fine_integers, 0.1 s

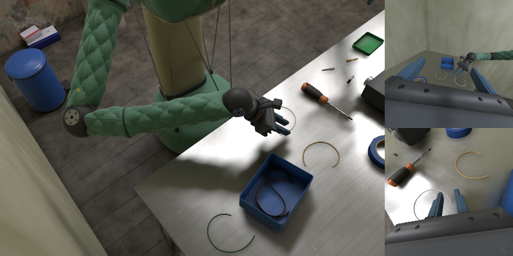R 748 -43 892, 38 63 -67, 86 -51 0, 27. L 716 309 1179, 37 -93 -7, -93 -36 -11, 110. Camera 1199 -558 1869, -52 22 -83, 50 86 -8
74767,-4313,89226,-22264,-12609,-9816,2721,71578,30892,117922,15059,-11488,15140,11000

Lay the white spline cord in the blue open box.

74787,-4309,88735,-22308,-12563,-9822,2721,71595,30870,117917,15060,-11500,15145,11000
